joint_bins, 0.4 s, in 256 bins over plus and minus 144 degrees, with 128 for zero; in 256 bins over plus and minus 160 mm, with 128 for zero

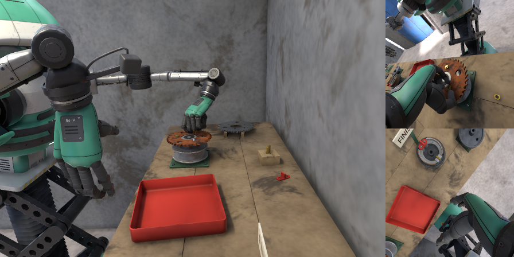R joints 90 77 -56 101 -77 110 -62, 451 -336 1045, 1 74 -67, -1 -67 -74, 96, tips 15 -12 123, 21 106 124, 4 106 125, -13 107 122, -28 104 102. L joints 100 25 -91 46 124 -105 -114, 567 167 911, 1 0 -100, 76 65 0, 10, tips 18 -29 106, 18 -65 108, 7 -43 74, -10 -40 66, -21 -39 60. Torso joints 201. Base. Camera 654 -775 1249, -10 94 -32, 99 8 -7

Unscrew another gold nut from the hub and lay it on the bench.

128 128 128 128 128 128 128 255 128 128 128 128 128 128 128 128 128 128 128 128 128 128 128 128 130 129 130 129 130 132 8 128 124 129 128 132 128 128 128 128 128 128 128 128 128 128 128 128 128 128
